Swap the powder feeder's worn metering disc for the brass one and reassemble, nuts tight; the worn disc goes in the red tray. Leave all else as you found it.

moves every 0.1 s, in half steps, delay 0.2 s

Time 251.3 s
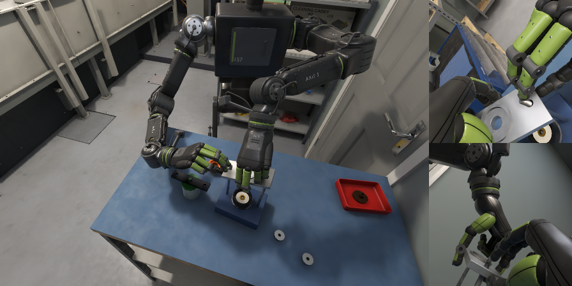C548 R506612329588530462526405486017t515530625i524563626m507562625r490540563l478539557e447632422 L523615325515599493539500592049t515485624i524421625m506421625r490460566l479461560e594561389

Rt499499500r500500502
Rt500501500l501500501
R504500502t500503499
hold
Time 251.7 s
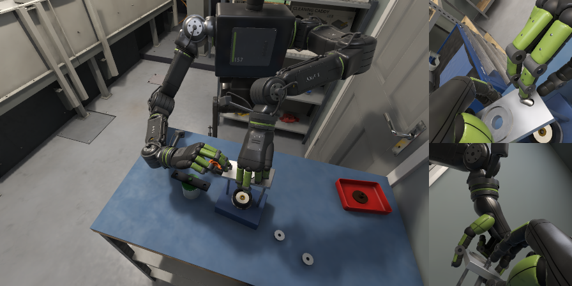C548 R506612329588529462526404486020t514526625i524561626m506562625r490540566l478539559e447632422 L524615325514599494539500592049t515485624i524421625m506421625r490460566l479461560e594561389

Rt501504499
Rt501504499
Rt501504500i500499499
Rt501504500
Rt501504500
hold
Rt501504499
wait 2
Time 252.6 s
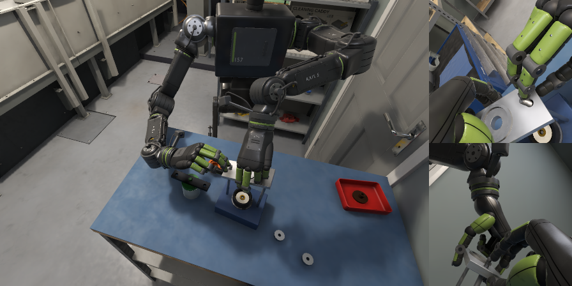C548 R506612329588530462526405486016t515532624i524562626m506562625r490540566l479539559e447632422 L523615325515599493539500592049t515485624i524421625m506421625r490460566l479461560e593561389

hold
hold
Ri499497499
hold
hold
Rt502504499
hold
Ri500496500
hold
hold
hold
hold
Ri499497499
Rt500503499
hold
hold
Ri500497498
hold
hold
hold
Ri499496499
hold
Rt500502500
Ri499496500
hold
hold
hold
hold
Ri500497499
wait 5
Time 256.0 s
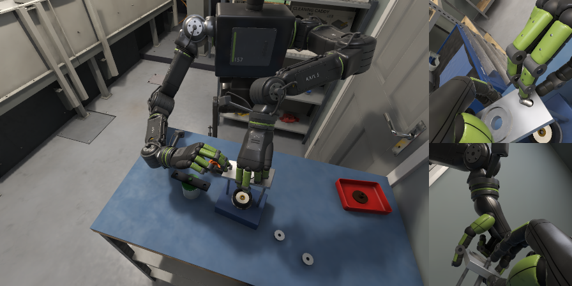C548 R506612329588530462526405486016t515532624i524562625m506562625r490540566l479539559e447632422 L523615325515599493539500592049t515485624i524421625m506421625r490460566l479461560e593561389

hold
Ri500497498
hold
hold
Rt500502500
hold
Ri500497500
hold
Ri499497500
Rt500501499
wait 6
Ri500498500
hold
hold
hold
Rt501502500
hold
hold
Rt500502500i499499499
hold
hold
hold
hold
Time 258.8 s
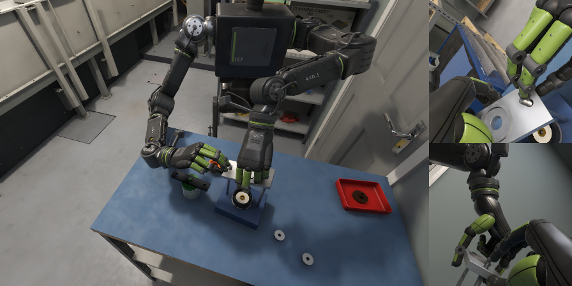C548 R506612329588530462526405486016t515532624i523563625m506562625r490540566l479539559e447632422 L523615325515599493539500592049t515485624i524421625m506421625r490460566l479461560e593561389

Ri500498499
hold
hold
Ri500498500
Rt500501500
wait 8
Ri501498499 Lt499499500
Rt500500499
hold
Ri500498500
hold
Rt500501500i499498500
Ri499498500
hold
Lt501500500
Rt500502500
Ri499499500
Rt500502501
hold
hold
Ri500499499
hold
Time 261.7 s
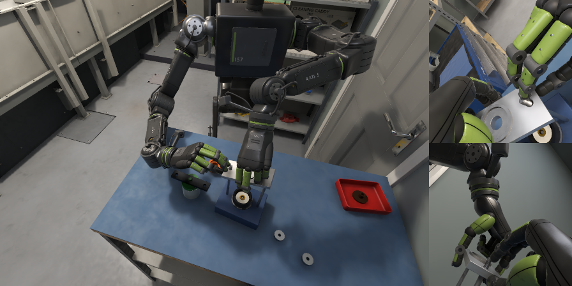C548 R506612330588530462526404486015t515532625i523562626m506562625r490540566l479539559e447632422 L523615325515599493539500592049t515485624i524421625m506421625r490460566l479461560e593561389

Rt500501499
Rt500500499
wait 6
Ri500498500
hold
hold
Rt500491500i500508500m500509500 Lt500509500i500492500m500491500
Rt500480499i501519499m500517500 Lt500513500i500489500m500489500
Rt500478499i501522499 Lt500511500i500491500
Rt500488500i500513500 Lt500504500m500496500
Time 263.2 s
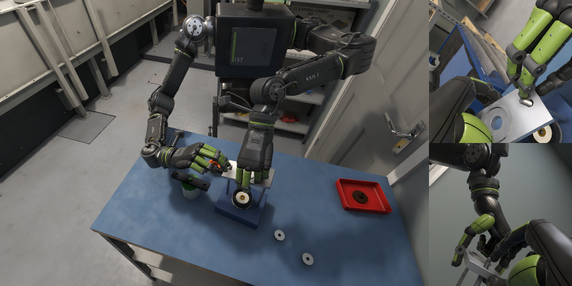C548 R506612329588530462526405486018t515530624i524563625m506564625r490540566l479539559e447632422 L523615325515599493539500592052t515487624i524420625m506420625r490460566l479461560e593561389

Rt500498500i499502500
Rt500503501
R496496505
R481490511
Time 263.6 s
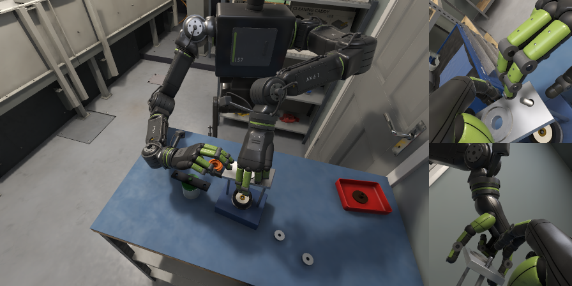C548 R506613329588530462526405486054t515512624i524582625m506579625r490540566l479539559e447632422 L524615325514599494539500592071t515496625i524411625m506411625r490460566l479461560e593561389

R465484520
R458482524
R453478531 L502496503499500498500
R443474540 L501490504495500489500
